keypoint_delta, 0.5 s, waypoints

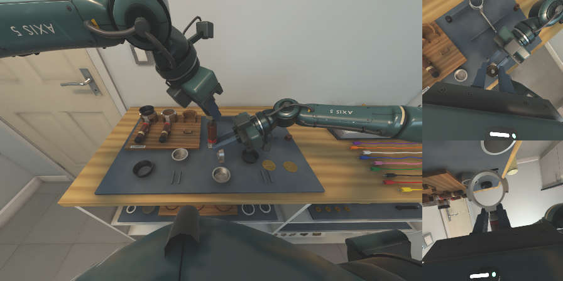R 15 304 296, -89 43 -14, 15 0 -99, 20. L 0 189 295, 39 86 31, 65 -2 -76, 25. Base. Camera 456, 0 70 72, 100 0 0

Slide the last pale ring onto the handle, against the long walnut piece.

R500500500503499480497499520 L500518500510499489492500511 B500500500
